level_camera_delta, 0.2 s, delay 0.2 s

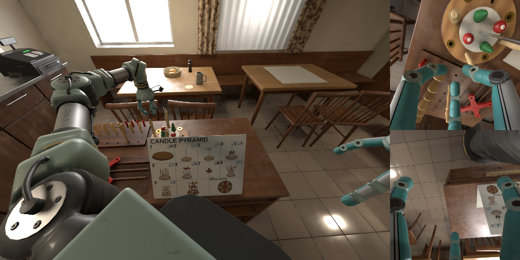R 375 275 124, 0 100 0, -84 0 54, 142, tips 0 -82 147, 71 41 147, -71 41 147. L -261 455 623, 1 100 0, 88 -1 -48, 30, tips 0 23 146, 20 -12 146, -19 -11 146. Base. Head 33 44. Camera 667, 0 70 72, 100 0 0

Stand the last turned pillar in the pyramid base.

R501500500 L404489455500497501501t500499500i500500500m500501500 B500500500
